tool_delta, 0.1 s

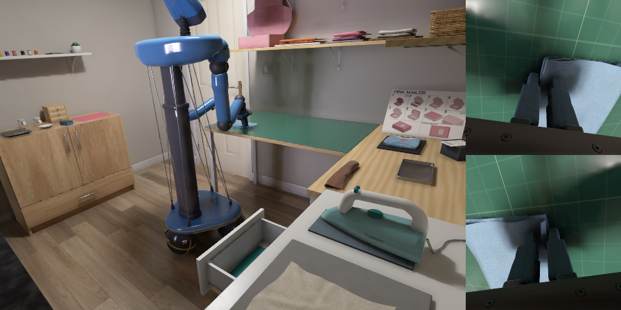R 68 563 2088, 17 96 20, -62 26 -74, 15. L -91 563 2223, 18 96 21, 63 -27 73, 15. Base. Camera 1380, -2 36 93, 100 6 0

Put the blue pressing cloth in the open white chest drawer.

R501496505501500500499 L500503505500500500499
